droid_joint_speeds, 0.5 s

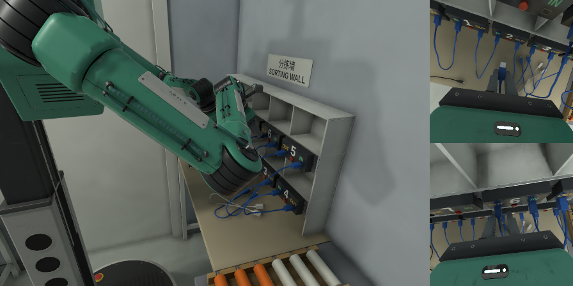R joints 48 21 -66 105 18 -91 68, 622 -41 282, 60 -2 -80, -3 -100 0, 26. L joints 51 31 -77 114 32 -91 79, 530 84 237, 41 1 -91, 4 -100 0, 15. Torso joints 862. Base. Camera 190 -742 605, 32 85 -42, 94 -35 1

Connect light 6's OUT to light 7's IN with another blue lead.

[-0.21, 0.28, -0.13, 0.25, -0.08, 0.31, -0.12, 0.77, 0.15, -0.18, -0.02, -0.25, -0.20, 0.20, -0.17, 1.00, -0.001, 0.000, 0.000, 0.000]
